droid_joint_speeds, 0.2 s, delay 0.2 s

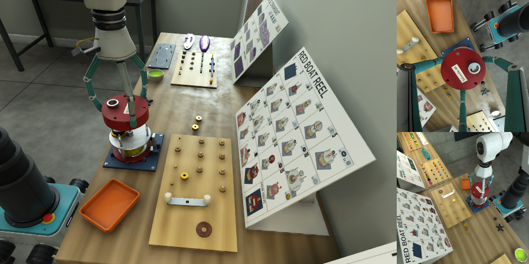R joints 130 27 -107 124 114 -74 -33, 467 -6 154, 0 0 -100, -54 84 0, 106, tips 0 -59 199, 53 31 200, -50 29 200. Torso joints 260. Base. Camera 662 -470 530, -2 73 -68, 99 8 6

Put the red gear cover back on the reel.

[-0.08, -0.04, -0.18, 0.06, -0.19, 0.17, 0.06, 0.48, 0.000, 0.000, 0.000, 0.000, 0.000, 0.000, 0.000, 0.000, 0.000, 0.001, 0.000, 0.000, 0.00]
